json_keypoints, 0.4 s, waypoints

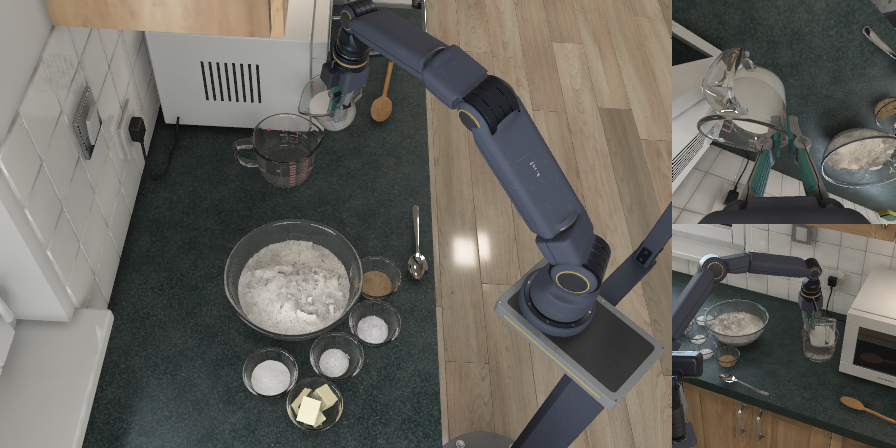R 634 54 199, 9 8 -99, -98 17 -7, 8. Camera -53 741 1182, 41 -42 -81, -68 -74 4
{"arm": {"points": [623.1, 44.1, 318.3, 647.3, 51.9, 200.2, 620.0, 56.7, 198.2]}}

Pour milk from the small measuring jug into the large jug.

{"arm": {"points": [625.4, 57.1, 318.4, 643.4, 54.7, 199.4, 623.8, 58.0, 198.0]}}
